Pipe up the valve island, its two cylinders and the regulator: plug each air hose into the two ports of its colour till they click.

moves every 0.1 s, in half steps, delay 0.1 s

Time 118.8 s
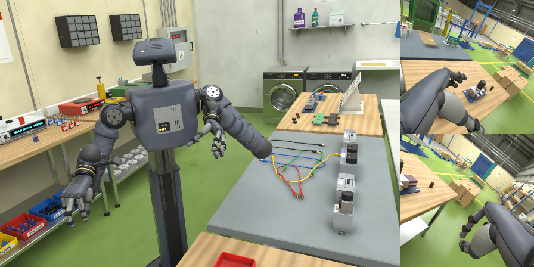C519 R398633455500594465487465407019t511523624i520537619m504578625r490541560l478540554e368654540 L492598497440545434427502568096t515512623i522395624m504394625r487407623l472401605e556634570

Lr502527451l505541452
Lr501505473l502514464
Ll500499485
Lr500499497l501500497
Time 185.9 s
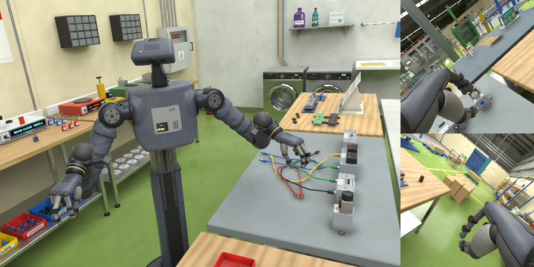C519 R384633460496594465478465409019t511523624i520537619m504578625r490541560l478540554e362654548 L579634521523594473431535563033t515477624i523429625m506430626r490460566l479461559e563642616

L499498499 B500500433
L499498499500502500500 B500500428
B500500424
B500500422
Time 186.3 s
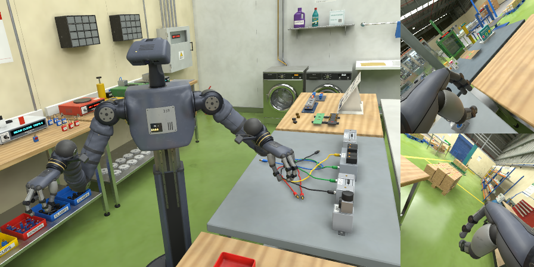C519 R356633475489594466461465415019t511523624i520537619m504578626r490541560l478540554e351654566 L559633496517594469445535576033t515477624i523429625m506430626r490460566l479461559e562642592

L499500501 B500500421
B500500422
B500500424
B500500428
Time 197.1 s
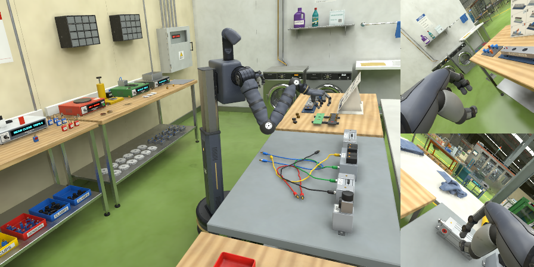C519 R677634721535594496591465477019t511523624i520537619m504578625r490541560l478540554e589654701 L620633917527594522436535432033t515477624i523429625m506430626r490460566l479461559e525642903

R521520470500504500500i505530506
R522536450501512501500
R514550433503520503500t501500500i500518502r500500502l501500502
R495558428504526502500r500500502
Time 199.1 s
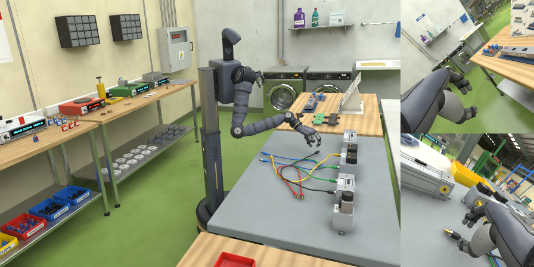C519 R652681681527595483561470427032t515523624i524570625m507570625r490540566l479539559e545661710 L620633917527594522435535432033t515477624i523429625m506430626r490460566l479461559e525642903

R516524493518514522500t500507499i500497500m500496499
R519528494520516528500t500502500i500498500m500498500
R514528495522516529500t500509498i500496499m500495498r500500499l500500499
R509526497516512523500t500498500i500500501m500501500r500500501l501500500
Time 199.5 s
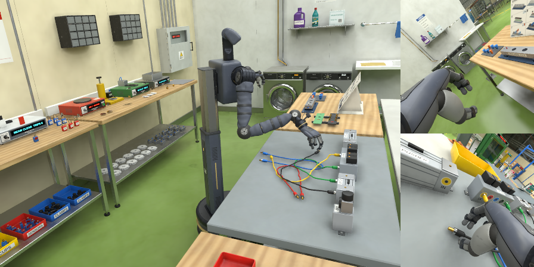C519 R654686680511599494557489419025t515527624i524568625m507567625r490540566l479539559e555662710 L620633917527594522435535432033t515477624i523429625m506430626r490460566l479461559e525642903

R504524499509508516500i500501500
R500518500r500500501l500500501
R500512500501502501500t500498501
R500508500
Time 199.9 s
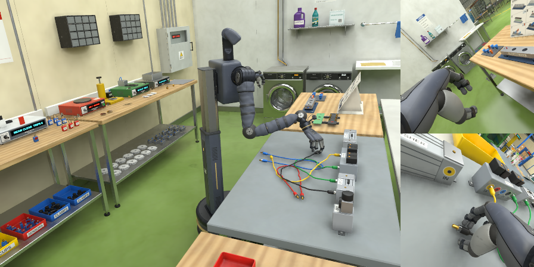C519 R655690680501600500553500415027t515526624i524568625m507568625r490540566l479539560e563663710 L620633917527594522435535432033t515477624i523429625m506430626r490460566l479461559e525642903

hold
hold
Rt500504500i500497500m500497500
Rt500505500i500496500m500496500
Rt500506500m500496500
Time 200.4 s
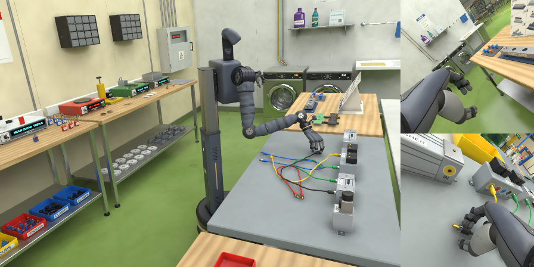C519 R655691680501600500553500415026t515526625i524568625m507568625r490540566l479539560e563663710 L620633917527594522436535432033t515477624i523429625m506430626r490460566l479461559e525642903

Rt500505500i500496500m500496500
Rt500505499i500496500m500496500
Rt500505499i500496500m500496500
Rt500505500i500496500m500495500
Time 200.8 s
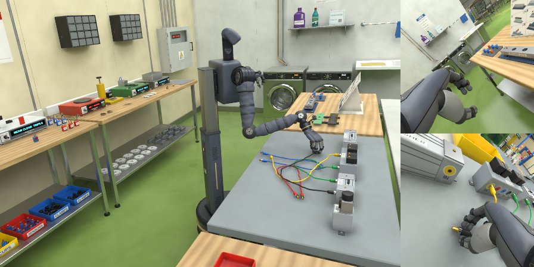C519 R655691680501600500553500415016t515531625i524562625m507563625r490540566l479539560e563663710 L620633918527594522436535432033t515477624i523429625m506430626r490460566l479461559e525642903

Rt500499500i500496500m500501500
Ri500496500m500501500
Rt500507498i499498499m499496498r500500499
Rt502518494i499494497m499489496r500500497l500500498
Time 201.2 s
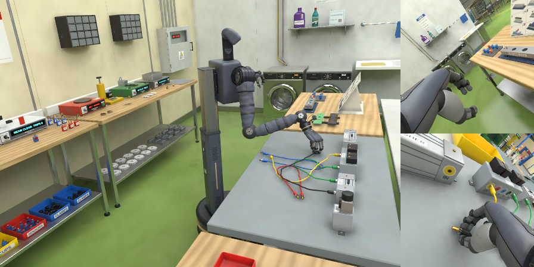C519 R655691680501600500553500415014t515532624i524559626m507563626r490540566l479539560e563663710 L620633917527594522436535432033t515477624i523429625m506430626r490460566l479461559e525642903

Rt503528489i498490495m499486494l501500497
Rt503529488i498488495m499486494r500500497
Rr500500497l501501497
R500498497t503527489r500500497
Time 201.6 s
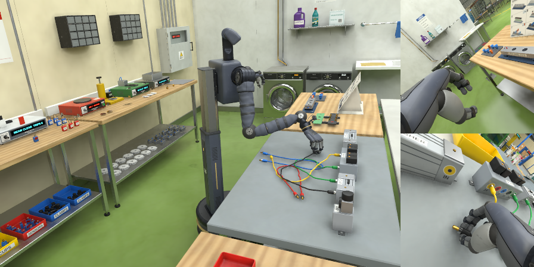C519 R655691680501600500553500415010t515534624i524559625m506560625r490540563l479539557e563663710 L620633917527594522436535432033t515477624i523429625m506430626r490460566l479461559e525642903

R497480497r500500497l500500498
R495456494r500500497l500500498e505492482
R491430484500502500500
R485412470499506499500i498487496r500501497l500501498
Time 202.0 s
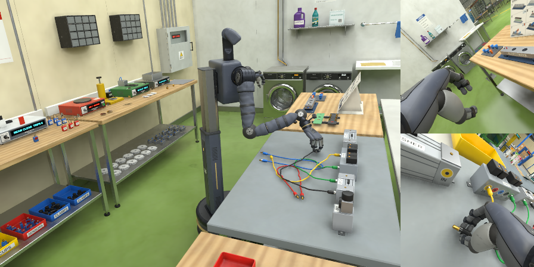C519 R654687680501600500553500415010t515534624i524559625m505560625r491540560l479540554e564662709 L620633917527594523435535432033t515477624i523429625m506430626r490460566l479461559e525642903

R479412457495514494500
R476420445490524490500
R474434434486532483500t502527489i497487495r499501499l500501498
R473446427482538478500
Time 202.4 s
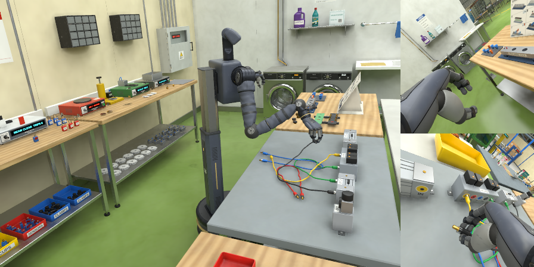C519 R650668671505600496544494410010t515534624i524559625m505560625r491541557l479541552e566660704 L620633917527594522435535432033t515477624i523429625m506430626r490460566l479461559e525642903

R470464424482540475500e484502501
R473478421485540473500r500502499e486504505
R475492417492542474500e498504510
R476502413501544475500e517502509
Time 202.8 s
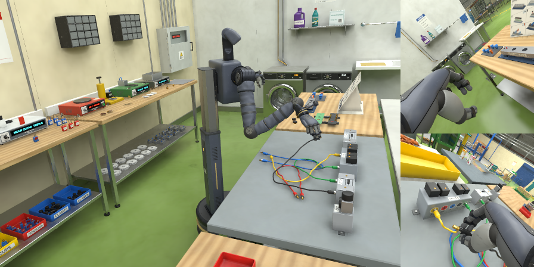C519 R645659654520596481514478403010t515534624i523559625m505560625r490542556l478542551e564660704 L620633917527594522435535432033t515477624i523429625m506430626r490460566l479461559e525642903

R480514412512544478500e534498501
R483528415522544482500e547494495
R489544420525542482500e551492493
R493558428520540484500e545492496
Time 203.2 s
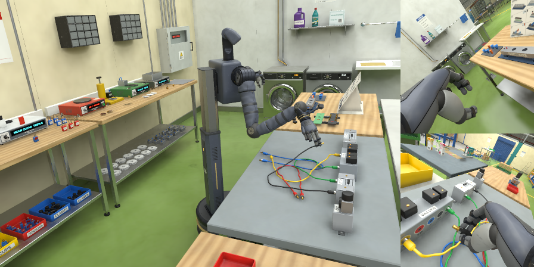C519 R640662635529594480478486403010t515534624i523559625m505560625r490543556l478542551e571660705 L620633917527594522435535432033t515477624i523429625m506430626r490460566l479461559e525642903

R499558452512528489500
R505548476506516495500
R503528492t501527489i498486494
hold
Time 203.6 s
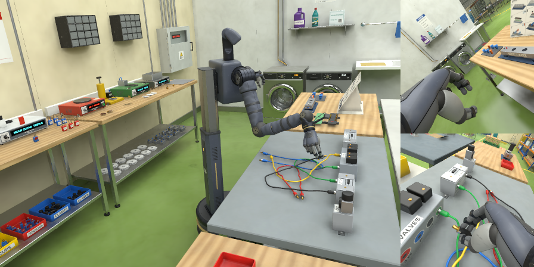C519 R640674624534593484457500410010t515534624i523559625m505560625r490543556l478542551e578659705 L620633917527594522435535432033t515477624i523429625m506430626r490460566l479461559e525642903

R499500501499500499500
hold
hold
R514508495505502509500
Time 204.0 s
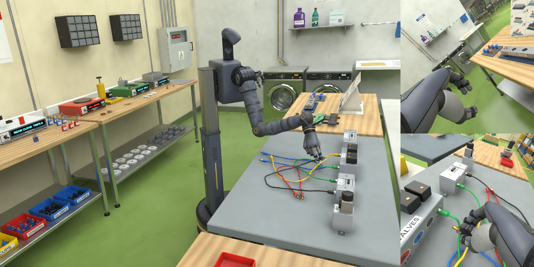C519 R640675623534592483457500410010t514534624i523558625m505560625r490543556l478542551e578659705 L620633917527594522436535432033t515477624i523429625m506430626r490460566l479461559e525642903

R527518488511504517500
R532518484512506522500
R530514485512506524500
R527510485513506526500
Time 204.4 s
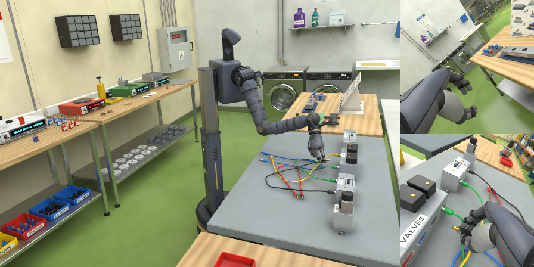C519 R644678622524596488454501411010t514534624i523558625m505560625r490543556l478542551e585655701 L620633917527594522436535432033t515477624i523429625m506430626r490460566l479461559e525642903

R527506485513506526500
R529504487511504520500
R524502488508504514500
R514502492505502509500
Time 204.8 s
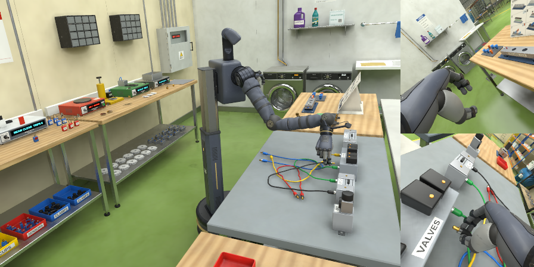C519 R650680619506600497451500413010t514534624i523558625m505560625r490543556l478542551e598645694 L620633917527594522436535432033t515477624i523429625m506430626r490460566l479461559e525642903

hold
hold
R499498501499500499500
hold
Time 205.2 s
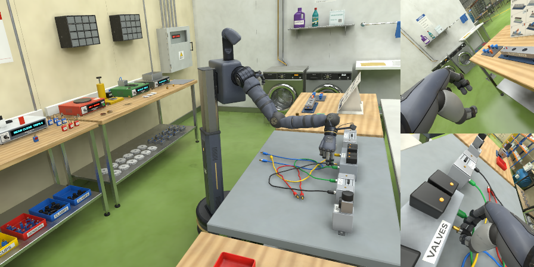C519 R652680618502600499450500414010t514534624i523558625m505560625r490543556l478542551e601642692 L620633917527594522435535432033t515477624i523429625m506430626r490460566l479461559e525642903

hold
R506502497
R513502493500502500500
R519498494 L499500501
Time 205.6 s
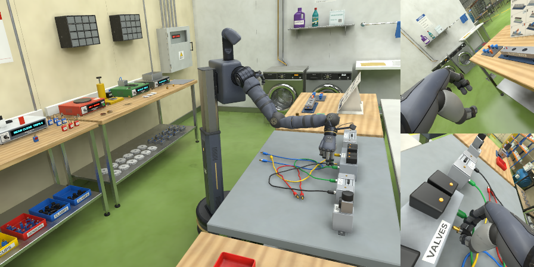C519 R652681618502600499450500414010t514534624i523558625m505560625r490543556l478542551e602642692 L620633917527594522435535432033t515477624i523429625m506430626r490460566l479461559e525642903

R519498494
R517498495
R517498495 L500500500
R521498496 L500500500
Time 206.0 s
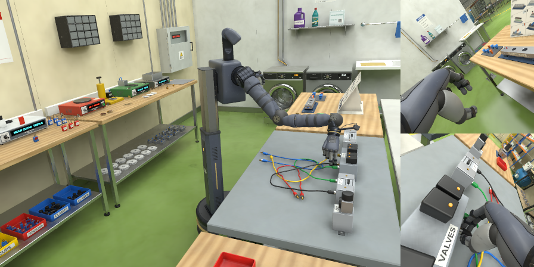C519 R655681616502600499449500414010t513534624i523558625m505560625r490543556l478542551e605638691 L620633917527594522435535432033t515477624i523429625m506430626r490460566l479461559e524642903

R524498497
R518500499
hold
Rt508525490
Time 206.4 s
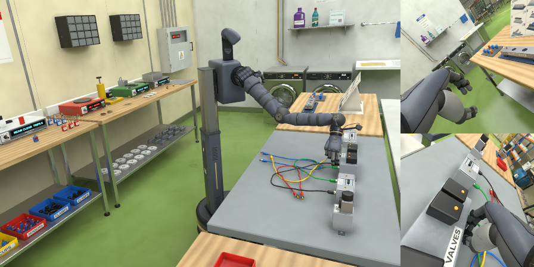C519 R657680615501600499448500414009t510535624i523559625m505561626r490543556l478542551e608635690 L619633917527594522435535432033t515477624i523429625m506430626r490460566l479461559e525642903

hold
Rt506519493i499489496m500489495
R507500502t502507499i500496499m500496499
R503500503499500496500t500499500i500501500m500501500
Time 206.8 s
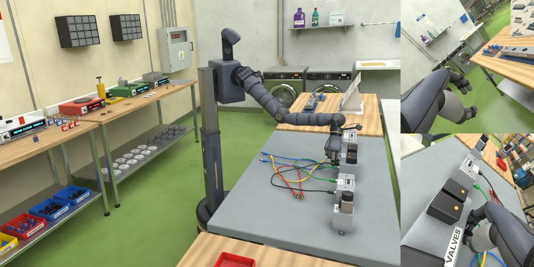C519 R658680616502600499448500414010t510535624i523559625m505561626r490543556l478542551e608635690 L619633917527594522436535432033t515477624i523429625m506430626r490460566l479461559e525642903

R496502507489500483500t500498500i500502500m500502500
R485504511479498465500t500497499i499502499m500503499
R477506513472498450500t500495499i499503499m500503499 L500500500
R471506513468500442500t500496500
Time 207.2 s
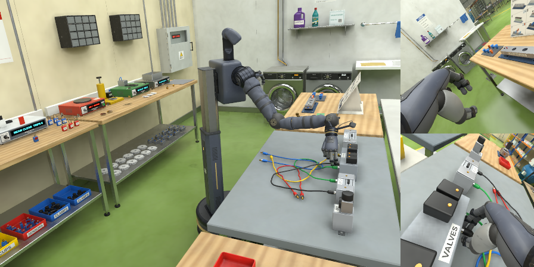C519 R657681617519597488449500414016t510533623i523564625m505565626r490543556l478542551e601644694 L620633917527594523436535432033t515477624i523429625m506430626r490460566l479461559e524642903

R473506512465500439500e400570563
R477508511465500439500r500499501l500499501e406556563
R478510509464500441500t503499500i501500500m501500500r500499502e417544566
R478512509462502439500t504499501r500498506l500499504
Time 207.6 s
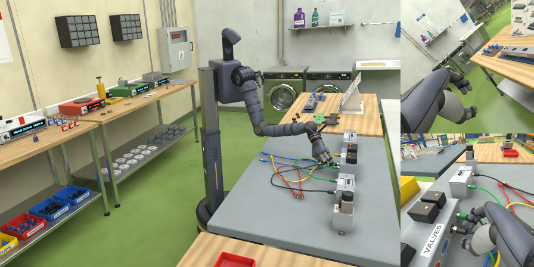C519 R653681618559574466449500414021t510529623i522565625m505566625r490543556l478541551e580659707 L620633917527594523436535432033t515477624i523429625m506430626r490460566l479461559e525642903

R477512511464502438500t504499501i501500501r500499504l500499504
R477512511467500444500m501500501r500497504l501499506
R487512509479498465500m501500500r500498504l501499505
Rt501500500l500500505
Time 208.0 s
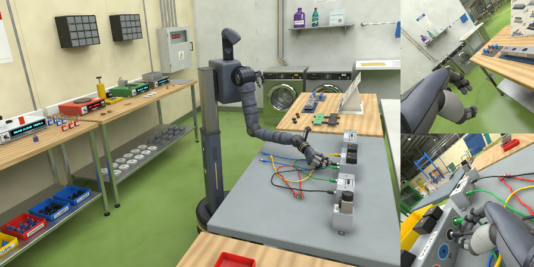C519 R649681620581533452449500414022t514528624i523565626m506565625r490540562l479539556e572665724 L620633917527594522436535432033t515477624i523429625m506430626r490460566l479461559e525642903

Rm500501500l500500504
Rr500501501l500500504
Rr500501501
R501502501t500504500i500495500m500496500r500501501l500500501 L499500501
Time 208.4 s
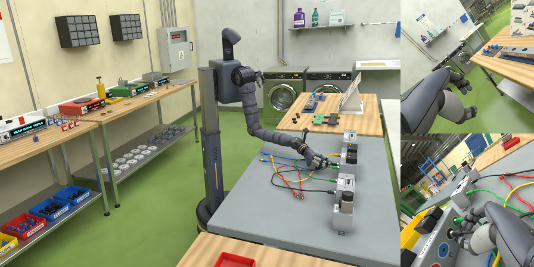C519 R649682620582531452449499414022t515528624i523565626m507565625r490540565l479539561e573665727 L620633917527594522435535432033t515477624i523429625m506430626r490460566l479461559e525642903

R501504501501500499500t500505500i500494500m500495500l500500499
R503506500t500505500i500493500m500494500l500500498
Rt500505500i500493500m500495500
Rt500504500i500493500m500495500
